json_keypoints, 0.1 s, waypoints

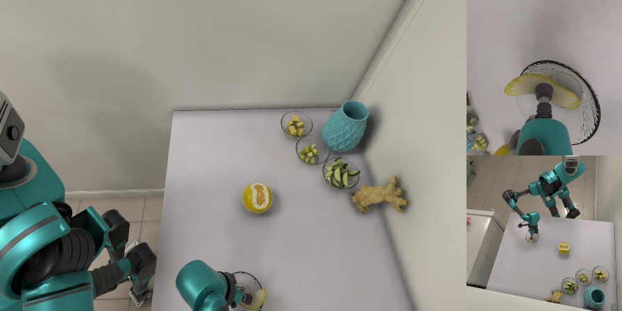R 271 -501 36, 29 -47 -83, -87 22 -44, 0. Camera 233 -491 737, 37 35 -86, 69 -73 0
{"arm": {"points": [235.4, -444.1, 136.0, 279.4, -503.3, 40.8, 261.9, -498.8, 32.1]}}

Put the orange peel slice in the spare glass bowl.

{"arm": {"points": [235.5, -444.0, 136.2, 297.0, -507.7, 49.8, 244.6, -494.3, 23.6]}}
